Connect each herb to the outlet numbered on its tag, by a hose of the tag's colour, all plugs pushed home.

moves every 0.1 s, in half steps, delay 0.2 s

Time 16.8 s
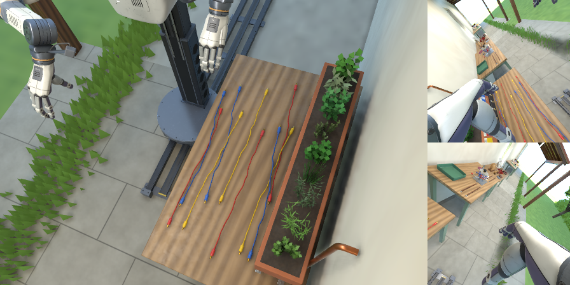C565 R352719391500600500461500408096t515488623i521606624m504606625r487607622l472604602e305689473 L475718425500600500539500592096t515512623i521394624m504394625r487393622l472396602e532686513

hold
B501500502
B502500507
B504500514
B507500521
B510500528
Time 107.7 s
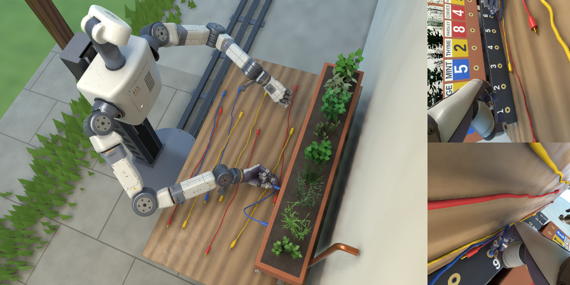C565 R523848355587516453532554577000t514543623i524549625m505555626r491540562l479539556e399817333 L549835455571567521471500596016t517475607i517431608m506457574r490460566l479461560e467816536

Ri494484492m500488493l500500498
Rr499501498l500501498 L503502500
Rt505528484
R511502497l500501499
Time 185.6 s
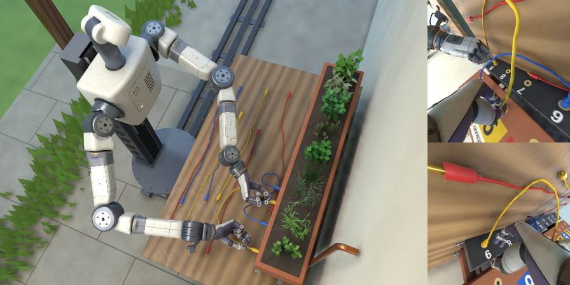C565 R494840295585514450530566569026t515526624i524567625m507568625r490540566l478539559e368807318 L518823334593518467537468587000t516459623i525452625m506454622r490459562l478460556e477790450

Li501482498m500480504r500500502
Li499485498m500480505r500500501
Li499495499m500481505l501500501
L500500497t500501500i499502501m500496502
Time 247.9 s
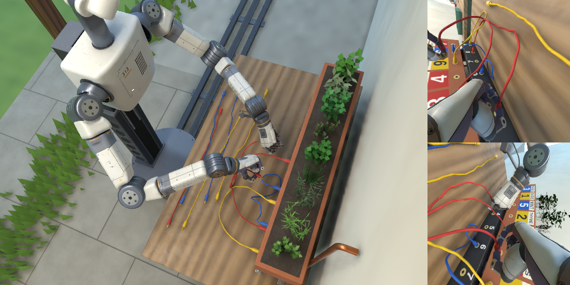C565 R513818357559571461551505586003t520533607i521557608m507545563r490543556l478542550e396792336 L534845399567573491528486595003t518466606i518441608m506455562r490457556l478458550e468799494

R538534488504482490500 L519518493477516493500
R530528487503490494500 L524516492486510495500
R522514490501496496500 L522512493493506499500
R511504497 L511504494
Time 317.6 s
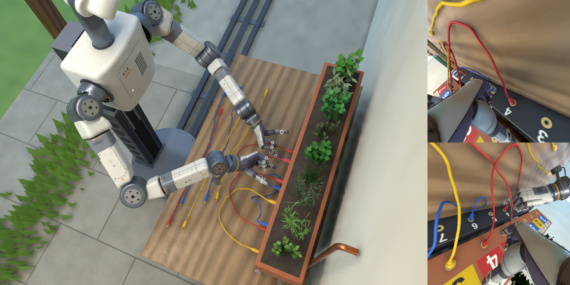C565 R521815355586516452533554577071t515488623i515605624m506544575r490540566l479539560e395793336 L537840398594516471533445577071t515512623i515395624m506457575r490460566l478461559e460806499

R477500501496524507500t500510496i500488489 L493500529519478503500t500492492i500511492
R473502497496530510500t500512489i501485483 L494500537522472506500t501489485i500511489
R470504497498534511500t501512483i501489485 L497500540523470507500t501490485i501511483
R473506497499534510500t501509486i501490492 L497500540520468510500t501489490i501510489
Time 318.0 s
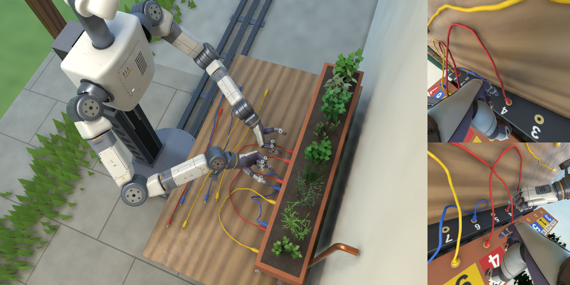C565 R517815355579518441540558571043t515506622i515584619m506544574r490540566l479539560e395798341 L537840403597521484525438574042t515492620i515414622m506457575r490460566l478461559e457809497

R471510496501534511500t501512492i501491498 L497502540519466512500t501490496i501510494
R473512494503534511500t501510498i501495500 L495500539516466512500t500495499i500501498
R474514496505534510500t500505499i500496500 L498500538515466513500t500496498i501504498m500500499r500500499
R474514496506532508500 L498500538512466514500t500500499i501504500m500500499r501500500
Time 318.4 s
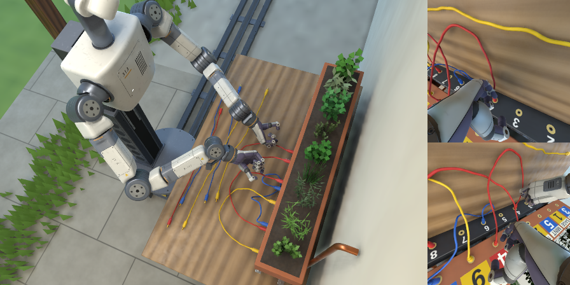C565 R511817354563523426550561562025t516518607i517572607m506544574r490540566l479539560e396801346 L536841411596528507515430570024t517480607i516426608m506457575r490460566l478461559e455810494

R474514496508532509500 L498500538509466514500t500499500m500499500r500500501e512490481
R474514493509532508500t501500500 L495500539506464514500t501498501i500503501m500500501r500500501e516488485
R474514493509534505500t500500501 L498500541506464514500t500496499i500504499m500500499r500500499
R474514496511534502500t500502500i500496499m500500499r500500499l500500499 L497502540502464513500t501490497i501510496m500500497r500500497l500500498
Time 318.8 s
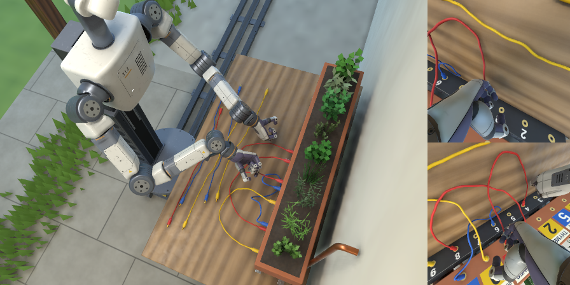C565 R504820352540532414560562550018t516523606i517568607m506544574r490540566l479539560e399805354 L535841421587536535504425566019t517477606i517431608m506456574r490460566l478461559e456808488

R474514496511532502500t500502500i500500501m501500500r500501500l500501500 L498500538499464513500t500499499i500502499m500500499r500500499l501500500
R473514494511532499500i500501500m500500501l500501500 L497500540496462510500t500502501i499497501m500500502r500500501
R474512493511532497500m500500501l500500501 L498500541495462509500m500500502l500500501
R474512493512532495500 L497500540492464506500l500500501
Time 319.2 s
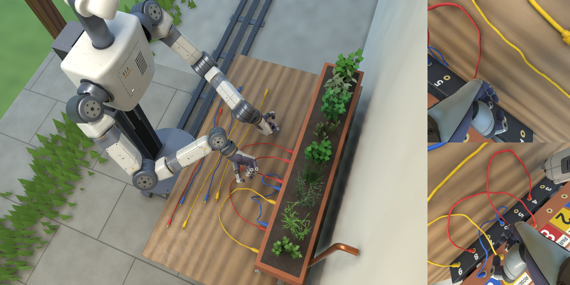C565 R497823351518539410569560540016t517525606i517567608m507543574r490540566l479539559e400807359 L534841431571543556494424565010t517471605i518436606m506456572r490460565l479461558e457808485

R474514493512532495500e497502503 L498498538489464506500e509494511
R473514494511532494500e496500496 L498500541486464504500e512494519
R474512493509532490500e493504502 L499500543486464501500e509498526
R473512494509530490500 L495500541484466497500e500504527
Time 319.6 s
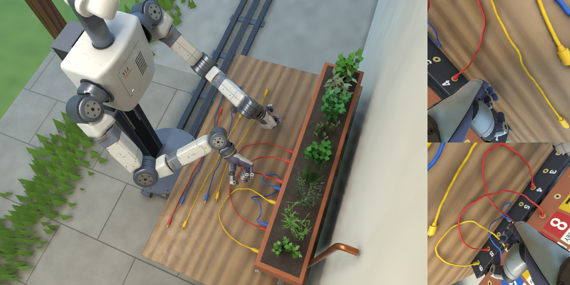C565 R492826349501546411578555529016t517525606i517569607m506543575r490541566l479539560e400808361 L532842439554549568482427566015t517474606i517432607m506456574r490460566l479461559e457808486

R473512494509530487500 L497498543481468494500
R473514494508530485500 L497500543481468491500
R471514493508530485500e482512508 L497500543481468488500
R473514494506528484500e481506494 L495500541481470485500
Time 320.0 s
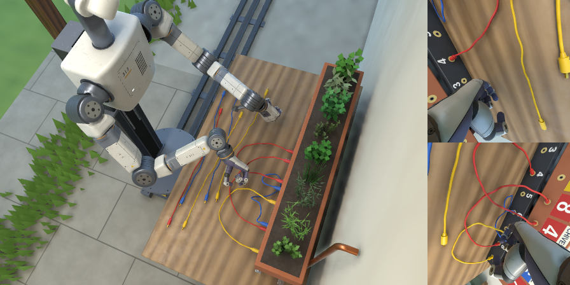C565 R485829348484554417588545512016t517525606i517569607m506543575r490541566l478539560e396811363 L531842449536558573462437568015t517474606i517432607m506456574r490460566l479461559e456809493

R474516493503528481500e481504491 L495500541481472483500
R474518493503528481500e477508501 L495500541482474481500
R474520496502528480500e477512511 L495500541482476478500
R474518496500528479500 L495500541484476475500
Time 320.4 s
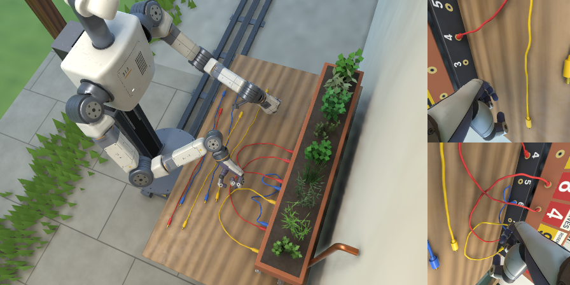C565 R480832347475559423594535497016t517525606i517569607m506543575r490541566l478539560e393812362 L530842456528564572444450566015t517474606i517432607m506456574r490460566l479461559e452812498

R474520496499528480500 L495500541486476474500
R476520494497528479500 L495500541487476472500
R477520496496528480500 L495500541487478472500
R477518496496526480500 L495500541490478472500
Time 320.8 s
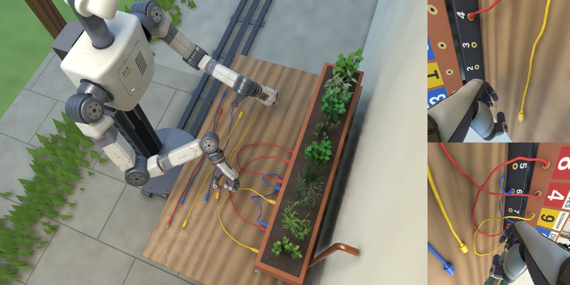C565 R473837346468564430595520475016t517525606i517569607m506543575r490541566l479539560e387815366 L529842466527569568424472558015t517474606i517432607m506456574r490460566l479461559e442816507

R477518496493526481500 L495500541491478471500
R477518496493524483500 L496502534494480473500
R484512497495518488500 L497502524496484480500
R491508498498510493500 L498500514497490489500
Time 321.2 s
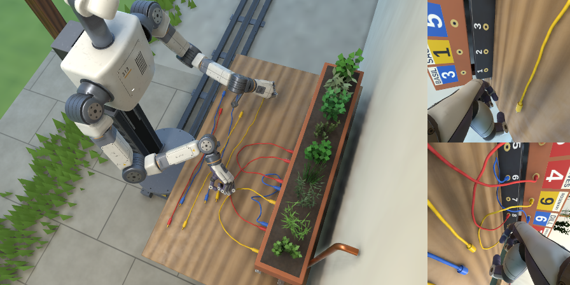C565 R468841345465566434590505457016t517525606i517569607m506543575r490541566l479539560e383817370 L528842475530568567412493546015t517474606i517432607m506456574r490460566l479461560e434818511

hold
hold
L500500500
hold
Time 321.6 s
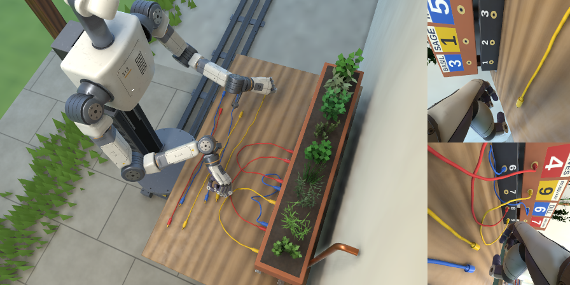C565 R466842345464567435587500451016t517525606i517569607m506543575r490541566l479539560e382818371 L527842477531567567409500541015t517474606i517432607m506456574r490460566l479461559e432818512

R499506501500496500500t500501500i500499500m500500499l500500499 L500506500
R497516503500488500500t501505499i501495499m500500498r500500498l500500498 L500516500
R493530505500478500500t500502500i500498500m500500499r500499500l501500500 L500530500
R492542506500468500500t501506498i501495498m500500498r500500498l501500499 L500542500500502500500
R492548506500466500500t500499500i500499500m500500501r500500501l500500501 L500548500
R493548505500472500500t500504499i501495499m500500499r500500498l500500499 L500548500
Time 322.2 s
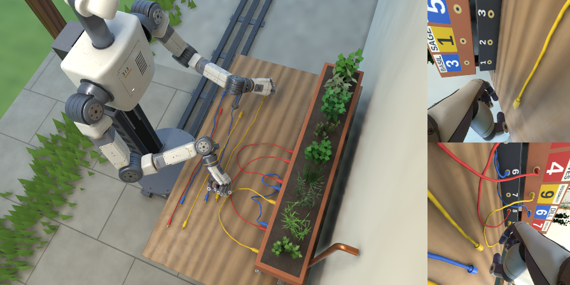C565 R466847346471567432592500461011t517528606i518566607m506543573r490540565l479539559e376818368 L528847477531567568409500541015t517474606i517432607m506456574r490460566l479461559e431819512

R496540502500484500500t500501501i500497501m500500502r500500501l500500501 L500540500t500495500i500505500
R500528500t500503501i500497501m500500501 L500530500
R500518500t500502501i500497501 L500520500
Rt500503501i500496501 Li500505500
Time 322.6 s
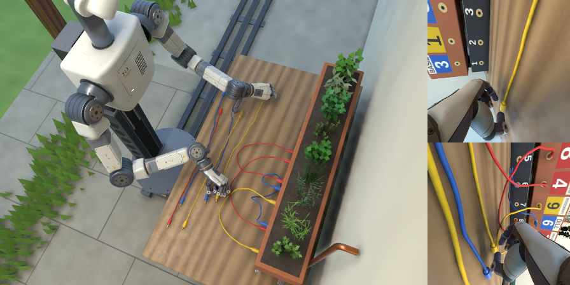C565 R465855346482567428597500476006t518531605i518562606m506543573r490540565l479539559e370818365 L528855477531567567409500542014t517473606i517433608m506456574r490460566l479461560e430819511

Rt500503500i500495500 Lt500499500
Rt500500499i500499499 Lt501498500i501505500
R500502500t501505496i501495496m500500498r500500498l500500498 Lt501497500i501505500
Rt501509494i502491494m500500497r500500497l501500497 Lt501496500i501505500
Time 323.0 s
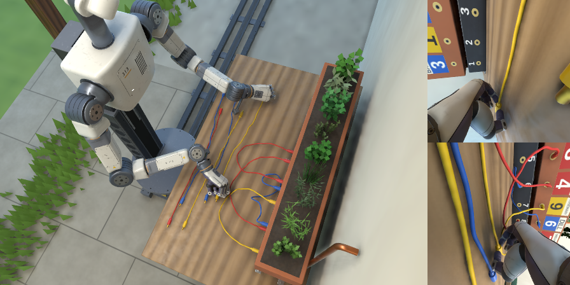C565 R465857346483567428597500477003t517533607i518559609m506543574r490540566l479539560e370818366 L528857477531567567409500542006t517469606i518439608m506456574r490460566l479461560e430819511

Rt501510495i502490495m500500497 Lt500499500i500501500
Rt501511495i502489495m500500497r500500497l501501497 Lt500497498i500504498m500500499r500500499l500500499
Rm500500497r500500497 Lt501493496i501508495m500500497r500500497l500500497
Ri502489494m500500497l500500498
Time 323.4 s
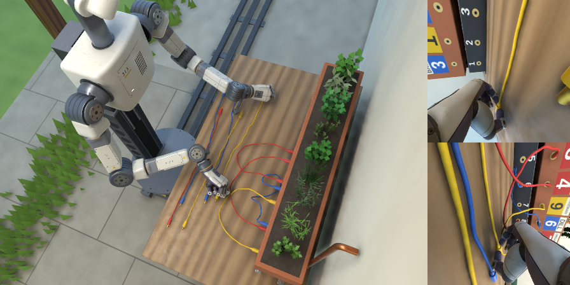C565 R465857346482567428597500477002t517534606i518559607m506543571r490540563l479539557e370818366 L528857477531567567409500542003t517467607i519441609m506456574r490460566l479461560e430819511

Rm500500497r500500497l500500498 Lt501495497i501506496m500500497r500500497l501500497
Lt501494497i502507496m500500497r500500497l501499498
Rm500500497r500501497l500501498 Lt501497498i501504498m500500497r500500497l501499498
Lt501496498i501505497m500500497r500500497l500500498
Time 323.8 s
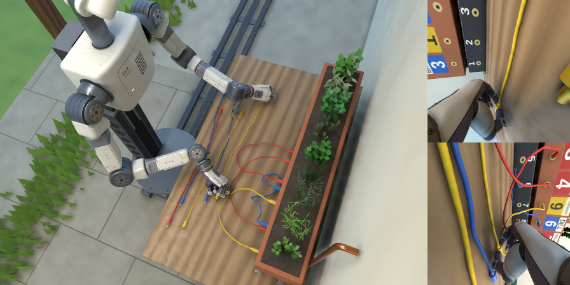C565 R465857346483567428597500477002t517534606i518558608m507543568r490540560l479540554e370818366 L528857477531567567409500542003t517467606i518442608m506456571r490460563l479461556e430819511

Lt500495498i500506497m500500497r500500497l500500498
R501494501m500501498r500501499l500501498 L501496499t500493497i501508496m500500497l500500498
R504484504 L503482497t500495497i501507496m500500497r500499498l500499498
R512470516500496500500 L507468490500506500500t500496498i501506497m500500497
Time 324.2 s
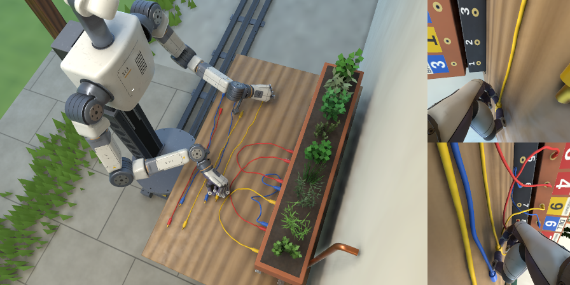C565 R465857346482567428597500477002t517534606i518558608m507543565r490541557l478541552e370818366 L528857477531567567409500542003t517466606i518442608m506456566r491460559l479460553e430819511

R519462536500488503500m500501499r499501499e518498498 L512460484497516503500t501497498i501505498m500499498r499499498l500499499
R524462557500480508500 L514462478495524506500r499499499l500499499
R525468574502474513500 L519470476493530507500t500497498
R526474582501470514500 L518478474493536510500r500498499
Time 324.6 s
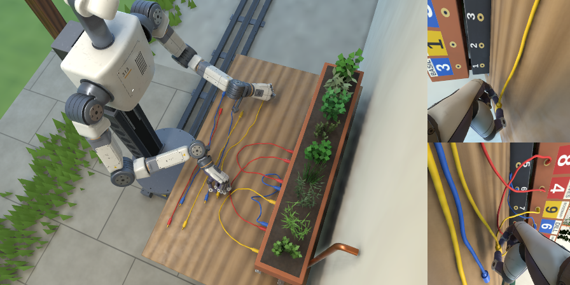C565 R468851352485567427598502482003t517534606i518558608m507545563r490542556l478542551e373818366 L529851475535568564413499548003t518467606i518442608m506456563r490459557l479459552e432818513

R526478585501466514500 L518480474495538512500
R527476583499466513500 L518480474495538512500t500496498i501506497
R527472583501466511500 L520480472496538510500t500495497i501507496
R531468579499466510500 L520484472498538509500t501493496i502508495
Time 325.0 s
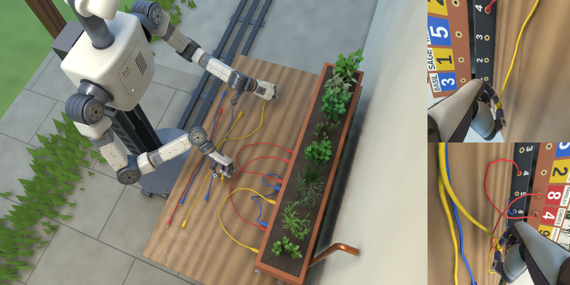C565 R473846366494566425599511501003t517534606i518558608m507545563r490542556l478542551e378818368 L533847469543573553425496566003t518467606i518442608m506455563r490457556l478458551e437815518

R533464578498466509500e540492509 L521490471498536509500t500495497i501507496
R538462569499466507500e544488505 L521496468500538508500t500493496i501508495
R546464557500466506500e545486500 L521498468503538505500t500492496i501509495
R560466541500464503500 L521500468504538504500t500491495i502510494
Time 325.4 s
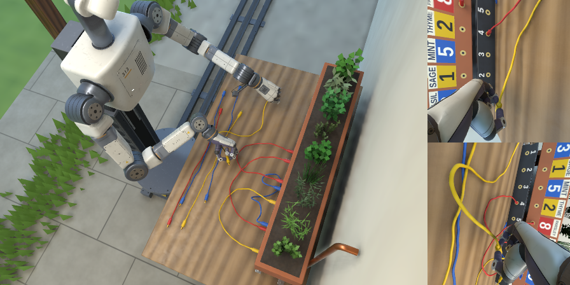C565 R481838385510565425594519528003t517534606i518558608m507545563r490542556l478542551e388817372 L538843462551577538449492586003t518466606i518442608m506455563r490457556l478458551e448808525

R574466526501464499500 L521500468503538503500t501490495i502511494
R581466514503464497500 L524500468504538501500
R583466510504466496500 L522500469504538498500
R584466511505466494500 L521500468505538497500
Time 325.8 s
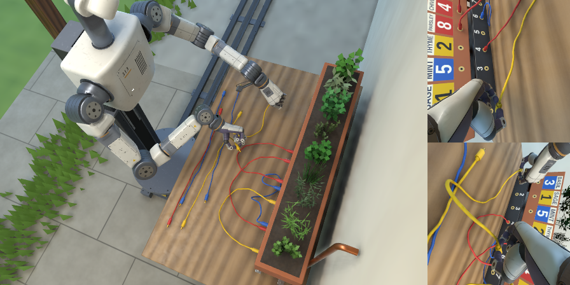C565 R493832393525565429585521549003t517534606i518558608m507545563r490542556l478542551e396814371 L542843455558577526472489595003t518466606i518442608m506455563r490457556l478458551e454804526

R584466511507464493500 L521500468505538494500
R583466510508464491500 L521500468505538491500
R583466510509466492500 L521500468504538490500
R583472510511466494500 L520506472504538490500
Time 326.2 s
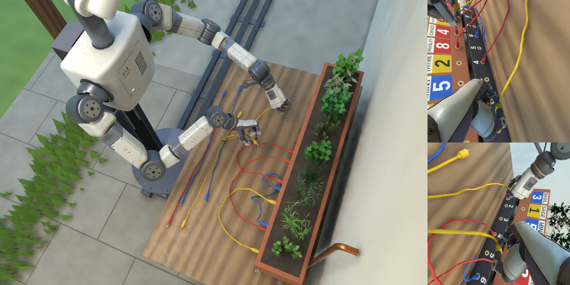C565 R513824396547566441569515571003t517534606i518558608m507545563r490542556l478542551e409805365 L547843447566574511501484599003t518466606i518442608m506455563r490457556l478458551e464796525

R580480507512466492500 L519516479502538489500
R572500500512468492500 L520524486501536490500
R560524492512472492500 L522530487501532490500t500492496i502509495
R546536485510480495500 L525526487500524492500t500496498i501506497m500499499
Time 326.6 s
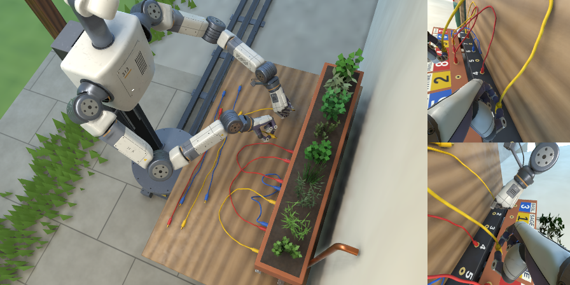C565 R531819398562567459550506586003t517534606i518558608m507545563r490542556l478542551e419795362 L552845441572569494526481595003t518466606i518442608m506455563r490457556l478458551e469792522

R533530484505490497500 L522518487t500497498i501505497
R519514490 L516506491500504497500
R505506497 L507504495
hold
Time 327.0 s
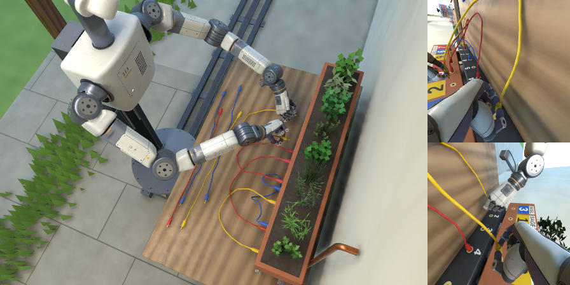C565 R540824396568567470540501592003t517534606i518558608m507545563r490542556l478542551e422791361 L557849439574566484538480590004t518467606i518442608m506455562r490457556l478458551e471792517

hold
hold
R501502499
R504500498 L501500499
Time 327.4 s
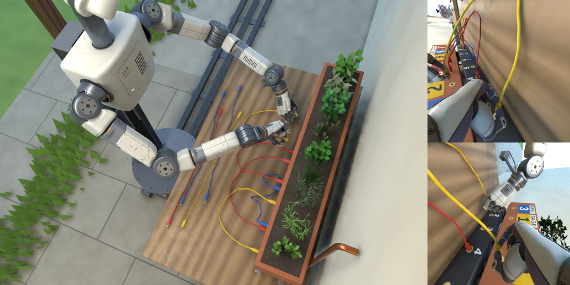C565 R541825396568567471539500592003t517534606i518558608m507545563r490542556l478542551e423791362 L557850438574565484538479590004t518467606i518442608m506454562r490457556l478458551e471793516

R514500496502496504500 L512500495500502503500
R526500491503494508500 L523500489502502504500
R529500488 L528500487503500505500
R524500492502498504500 L523502489
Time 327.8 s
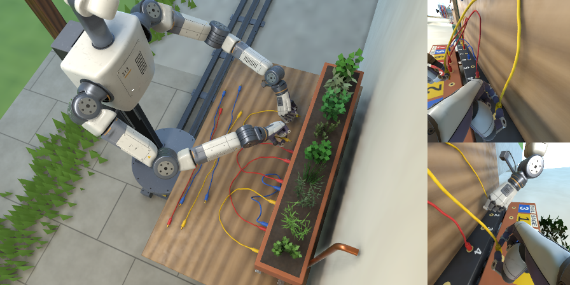C565 R542825396568568471539500592003t517534606i518558608m507545563r490542556l478542551e424790362 L558850438574566483539479590004t518467606i518442608m506454562r490457556l478458551e472792514

R514500494 L515500495
R508498497 L505498497
L503498500
R504498498
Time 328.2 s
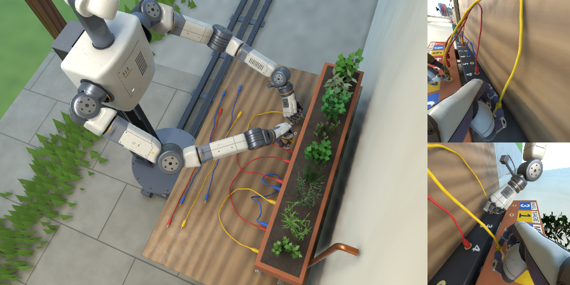C565 R547825394566570474536500593003t517534606i518558608m507545563r490542556l478542551e429785365 L563850435572568484539479590004t518467606i518442608m506454562r490457556l478458551e475791507

hold
L503500500t499496498i501506497
Lt499497498i501505497
hold
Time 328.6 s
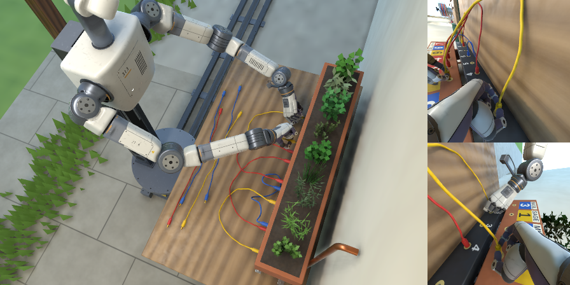C565 R547825394566570474537500593003t517534606i518558608m507545563r490542556l478542551e430784365 L563850435572568484539479590004t518467606i518442608m506454562r490457556l478458551e475790507

Rt502511495i502489493 Lt500495497i502507496m500501501
R503502497 L504500498t500494497i502508496
R504502496 L505500497t500495497i501507496
L505500497t499496498i500506497
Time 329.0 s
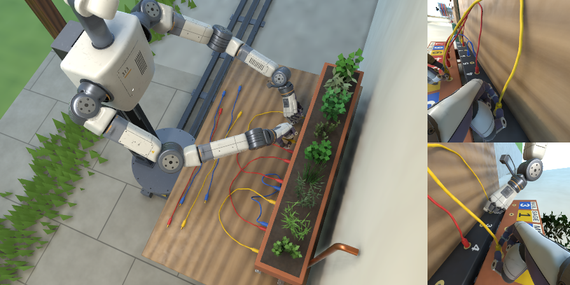C565 R547825394566570474537500593003t518534606i518558608m507545563r490542556l478542551e430784365 L563850436572568484539479590003t518466606i519442607m506455563r490457556l478458551e475790507

Lt500495497i501507496
Lt500494497i502508496
Lt500493496i502509495
Rt501514493i503487492m500500501 Lt501489494i502513493
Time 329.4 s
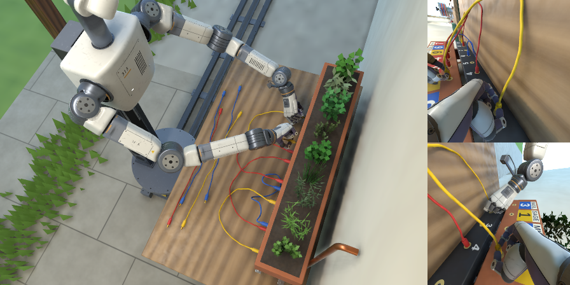C565 R547825394566570474536500593003t518534606i518558607m507545563r490542556l478542551e430784365 L564850435572568484539479590003t518466606i519441607m506455563r490457556l478458551e475790506

Rt503523486i505480485r500500501l501500501 Lt502480488i503520486m500500501r500500501l500500501
R503502497501500501500t503527482i506476481 Lt503475483i505524481
Rt503527481i506476480r500501500 Li505525481
R505502497t503528480i506475480 Lt503473481i506526480m500500499r500500499l500500499
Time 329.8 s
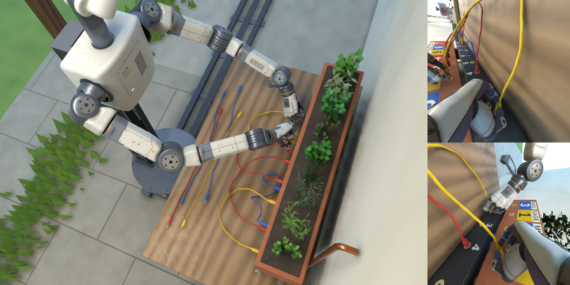C565 R547825394566570474536500593003t518534607i518558607m507545563r490542557l478542551e430784365 L564850435572568484539479590003t518466606i519442607m506455563r490457557l478458551e476790506

R508502497m500500499l500500499 L508500497
R511502494r500500499 L511500494
R512502492 L514500494
R514504494 L514502494
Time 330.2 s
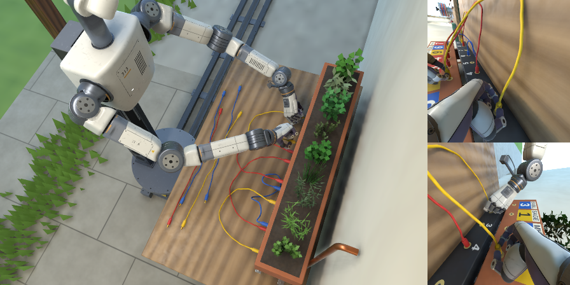C565 R548825393566571474536500593003t519534607i519558607m507545563r490543557l478542551e430783366 L564850435572568484539479590002t518466606i518441608m506455563r490457556l478458551e476790506

R514504494 L512502495
hold
hold
hold
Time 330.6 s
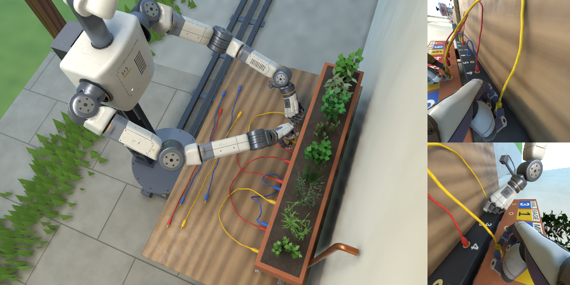C565 R548825393566571474536500593003t520534607i519558607m507545563r490543556l478542551e431783366 L565850435572568484539479589002t519466606i518441607m506455563r490457556l478458551e476790504

hold
R507504495 L507502498
R503502497t501522486i504479486 L504502498t501479487i505521486
Rt500508496i501492496 L503500500t500492496i502508496
R501502499t500499500i500501500 Lt500501500i500499500
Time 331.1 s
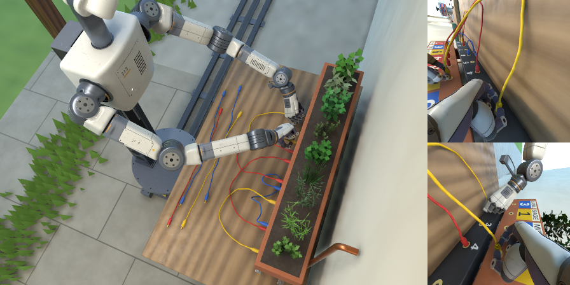C565 R548825393566571474536500593003t520534607i519558607m507545563r490543556l478542551e431783366 L565850435572568484539479590002t519466606i518441607m506455563r490457556l478458551e476790505

Rt500496500i500503500 L501500501t500503500i500497500
Rt500494500i500505500 Lt500505500i499494500
R500500500t499490501i499510500m500499505r500498503l500499503 Lt498510500i498490500m500501505r500500503l501502504
R496496504t498494500i499508500m500498507r500498506 L496498499t498507500m500502507r500501504l500501503
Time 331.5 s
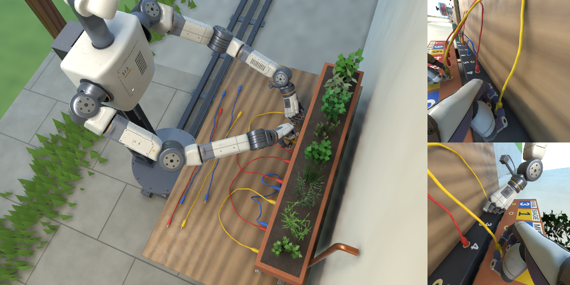C565 R549825393566571474537500593006t520532607i519560607m507545563r490543556l478542551e431783366 L565849435572568484539479590005t520468607i518439608m506455563r490457556l478458551e476790505

R482482508m500499508r500498506l501498506 L480482501t498503500i499496500m500502507r500502507l501502506
R468468514i499501500m500500506r500500502l501499503 L465468506m500500506r500501504l500501503
R463460515m500500504r500500502 L459462509m500499504r500499503l500500503
R468464514m500500503r500500502l500500502 L464466508m500499503r500500502l500500502
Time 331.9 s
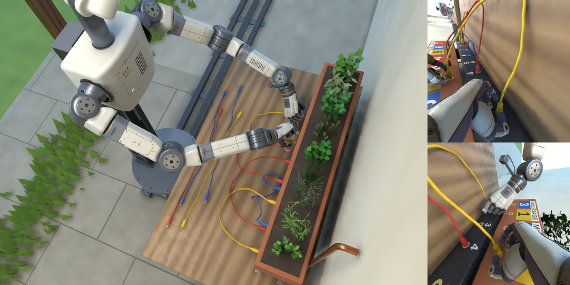C565 R547824394566571474536500593017t518525607i518569607m507543569r490541561l478540554e430784364 L563848435572568484539479590016t518475607i517431608m506457569r490459560l478460555e475790508

R482480508500500500500 L480480504
Rr500500502 Lr500500502
Rr500500502l500500502 L500502500r500500502l501500501
Lr500501501
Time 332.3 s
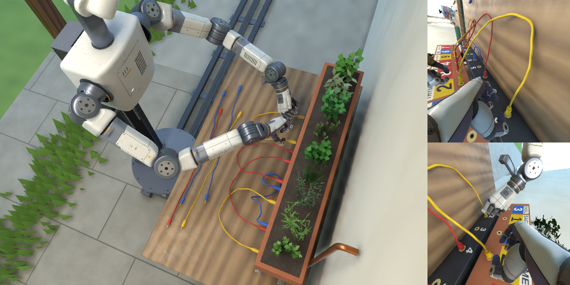C565 R541817396566570474537500593017t518525607i517569607m507544574r490541564l478539558e426786359 L556841436572568484539479590016t517475607i517431608m506457574r490459564l478461558e473790517

Lr500501501
Rl501500501
R499498501
hold
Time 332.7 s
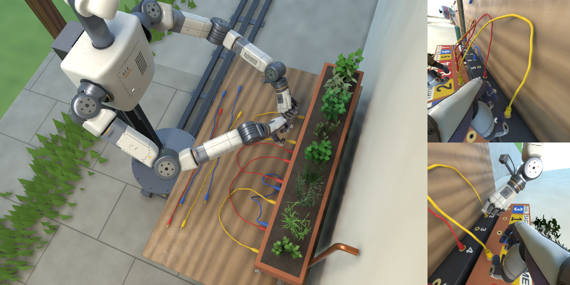C565 R541817396566571474536500593017t518525607i517569607m507544574r490541566l478539559e426786359 L556842436572568484539479590016t517475607i517431608m506457574r490460566l479461559e473790517

hold
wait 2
Lt500502504i500496506m500500505
Lt500512513i500485515m499496522
Lt500525517i502472516m498475542
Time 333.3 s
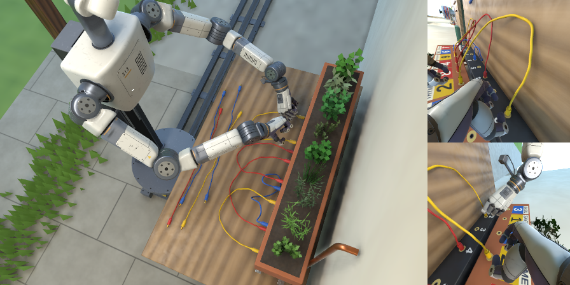C565 R541816396566571474536500593017t518525607i517569607m507544574r490541566l479539560e426786359 L556842436572568484539479590016t517475607i517431608m506457574r490460566l479460559e473790517

Lt500531512i506473510m499451543
Lt500526504i506480502m501451528
Lt498514499i505491499m502464508
Lm501480501
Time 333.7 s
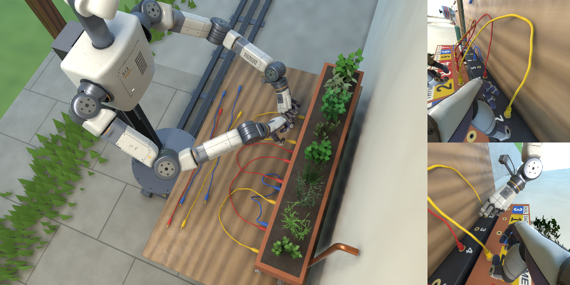C565 R541817396566571474536500593017t518525607i517569607m507544574r490541566l479539560e426786359 L556842436572568484539479590078t517503625i520399626m504423622r490460566l479460559e473790517

hold
Lt499500500
Rt500498504i500504506m499500504
Rt500489513i500515515m499504522
